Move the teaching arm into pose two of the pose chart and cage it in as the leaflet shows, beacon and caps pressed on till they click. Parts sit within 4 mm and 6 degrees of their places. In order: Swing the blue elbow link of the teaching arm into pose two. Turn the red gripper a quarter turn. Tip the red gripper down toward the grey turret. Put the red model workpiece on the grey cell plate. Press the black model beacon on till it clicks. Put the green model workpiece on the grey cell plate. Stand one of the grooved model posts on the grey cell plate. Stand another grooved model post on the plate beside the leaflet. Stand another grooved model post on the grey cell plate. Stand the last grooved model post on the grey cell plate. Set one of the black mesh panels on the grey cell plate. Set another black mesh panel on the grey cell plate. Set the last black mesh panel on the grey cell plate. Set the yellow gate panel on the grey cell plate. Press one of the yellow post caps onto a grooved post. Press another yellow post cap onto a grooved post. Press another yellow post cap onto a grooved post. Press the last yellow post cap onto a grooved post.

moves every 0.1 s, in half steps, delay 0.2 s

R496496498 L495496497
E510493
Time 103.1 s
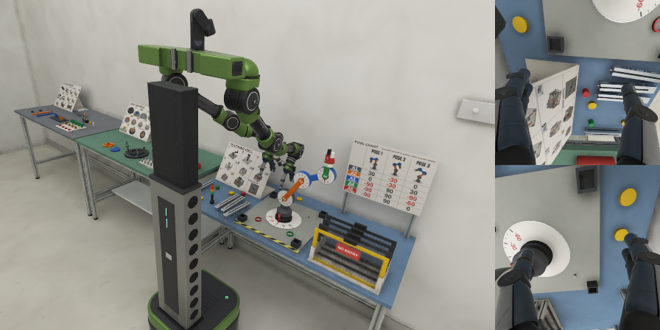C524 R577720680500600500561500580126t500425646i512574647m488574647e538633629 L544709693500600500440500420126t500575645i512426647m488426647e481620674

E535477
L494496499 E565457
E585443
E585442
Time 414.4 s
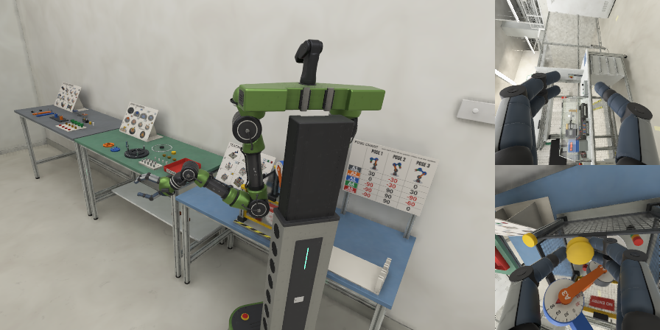C524 R598682677475595518572531438029t500479643i512524646m488525646e613680584 L394662540400507494507600500050t500534646i512467646m488468646e525679547

R500496492500500500500 B473513486
B464517481
B457521478
B452524475
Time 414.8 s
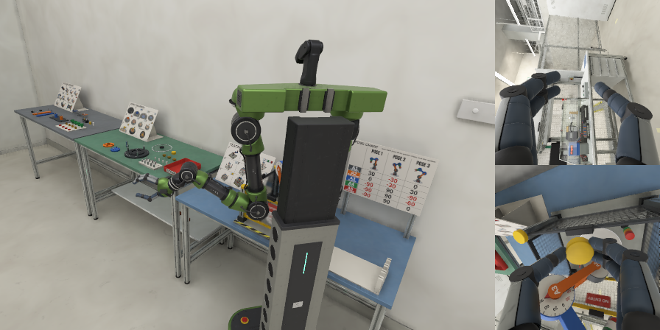C524 R602682664475595518569531435029t500478644i512524646m488525646e613681570 L392662536400507498507600500050t500534646i512467646m488468646e523679537

B447526472
B443528470
B441529468
B441530468
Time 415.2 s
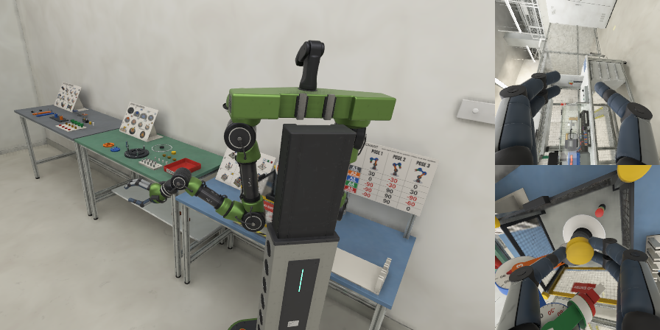C524 R607682635477595520563531429029t500478644i512524646m488525646e610680541 L387662524400507506507600499050t500534646i512467646m488468646e518679515

B441529469
B442528470
B446527471
B451524473
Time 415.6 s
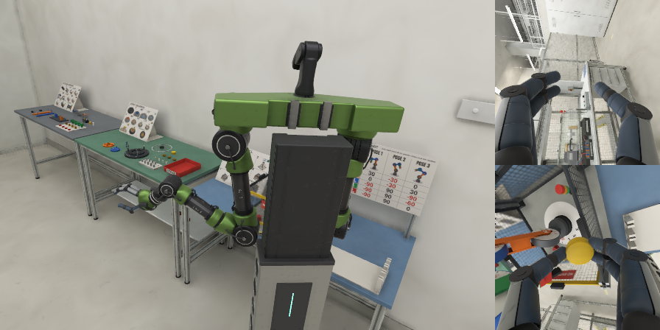C524 R610682602479595523556531423029t500478644i512524646m488525646e604680508 L380662513402507516507600499050t500534646i512467646m488468646e510679492

B457521477
B464517481
B472514485
B481509490
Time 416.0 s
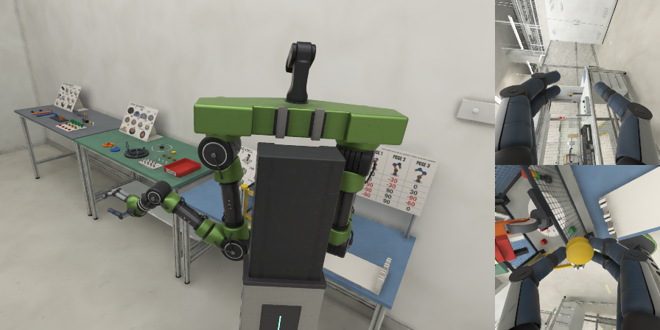C524 R610681577481595525551531420029t500478644i512524646m488525646e598680484 L374662504403507523507600498050t500534646i512467646m488468646e502679474

B490505495
hold
hold
hold
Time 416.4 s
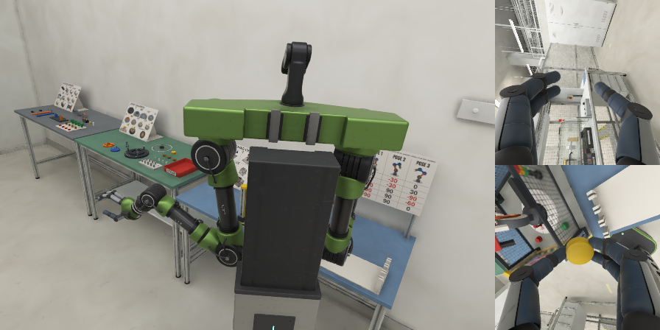C524 R610681570481595525549531419029t500478644i512524646m488525646e595680478 L372662502403507525507600498050t500534646i512467646m488468646e500679470

hold
hold
hold
R476504501494498494500
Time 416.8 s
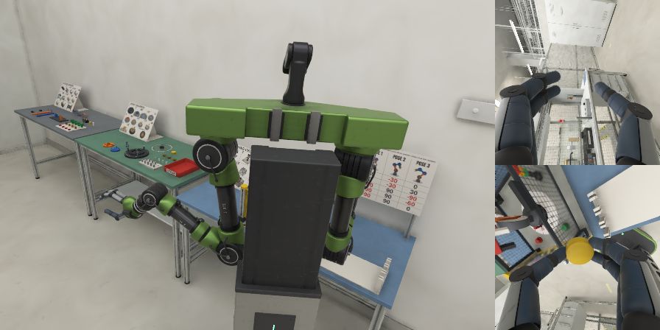C524 R610682571481595524549531418029t500478644i512524646m488525646e596680478 L373662503403507525507600498050t500534646i512467646m488468646e500679470

R452510507488494488500
R418518514480488480500
R396524516475486475500
R380530519473484473500
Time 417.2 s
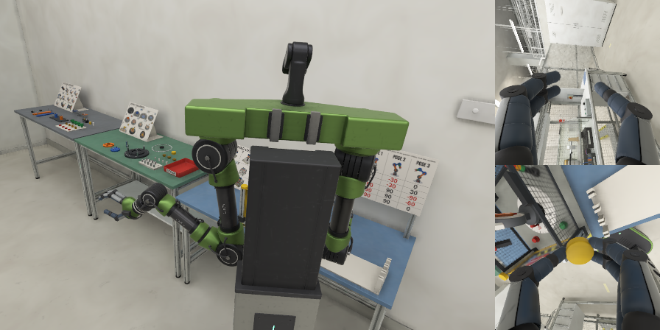C524 R604683572486597519553524418029t500478644i512524646m488525646e595680480 L373662503403507525507600498050t500534646i512467646m488468646e500679470

R380534517473484473500
R402538512477488476500
R432538507484492482500
R462528503490494488500
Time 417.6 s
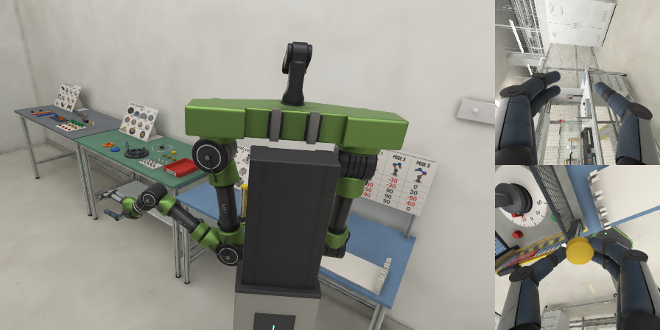C524 R586689575500600503561503421029t500478644i512523646m488525646e593680486 L373662503403507525507600498050t500534646i512467646m488468646e500679470

hold
hold
hold
R500500498
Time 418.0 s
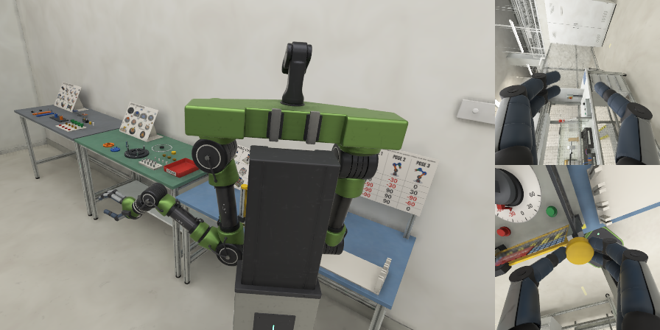C524 R582693575505600499563496423029t500478644i512523646m488525646e592679488 L373662503403507525507600498050t500534646i512467646m488468646e500679470

hold
Rt500527489
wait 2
R502500498
hold
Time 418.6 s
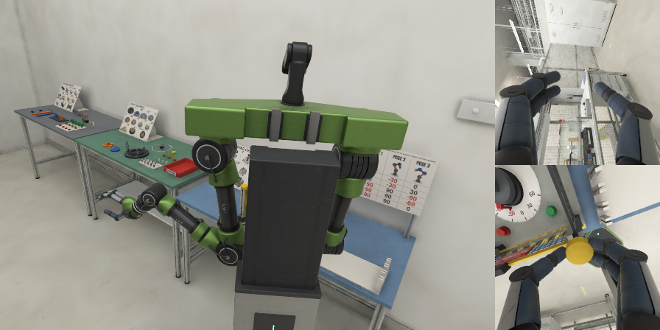C524 R582693575505600499564496423029t500477644i512523645m488524645e592679488 L373662503403507525507600498050t500534646i512467646m488468646e500679470

hold
R502506500500502502500
R504514502498502502500
R504518502
R502518500
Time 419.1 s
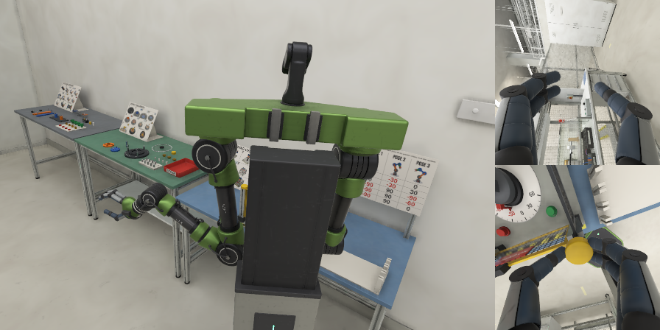C524 R582693575504600498563496423029t500477644i512522645m488524645e592679487 L373662503403507525507600498050t500534646i512467646m488468646e500679470

R502516498
R500514498
R500514498
R500514498
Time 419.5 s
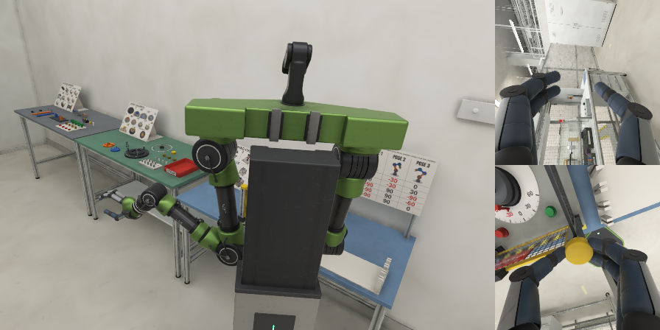C524 R582696576504600498563496422029t500477644i512522645m488524645e592680487 L373662503403507525507600498050t500534646i512467646m488468646e500679470

hold
hold
hold
hold
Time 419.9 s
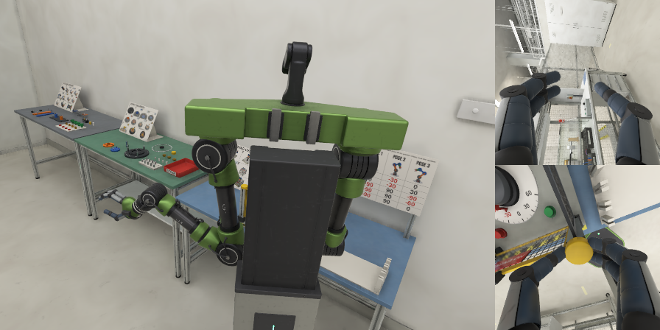C524 R582699576504600497563496422029t500477644i512522645m488524645e592680486 L373662503403507525507600498050t500534646i512467646m488468646e500679470

R502504498
R502508498
R502512498
R500514498
hold
